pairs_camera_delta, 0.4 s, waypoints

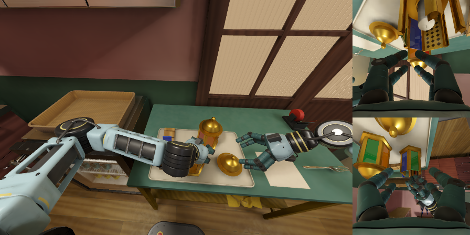R 247 129 432, -69 39 62, -24 68 -70, 69, tips 19 -43 131, 19 43 131, -19 43 131, -19 -43 131. L 106 125 476, 47 13 87, -76 -44 47, 13, tips 19 15 131, 19 -15 131, -19 -14 131, -19 15 131. Base. Camera 1410, 0 -72 -70

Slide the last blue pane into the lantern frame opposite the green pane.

R: position x=-1 y=+0 z=+0 rotation rx=+0.0 ry=+0.1 rz=-0.1 grip=+1 thumb thumb_x=+0 thumb_y=+0 thumb_z=+0 index index_x=+0 index_y=+1 index_z=+0 middle middle_x=+0 middle_y=+1 middle_z=+0 ring ring_x=+0 ring_y=+0 ring_z=+0 | L: position x=-75 y=-42 z=+36 rotation rx=+0.5 ry=+19.8 rz=+19.1 grip=+1 thumb thumb_x=+0 thumb_y=+0 thumb_z=+0 index index_x=+0 index_y=+0 index_z=+0 middle middle_x=+0 middle_y=+0 middle_z=+0 ring ring_x=+0 ring_y=+0 ring_z=+1
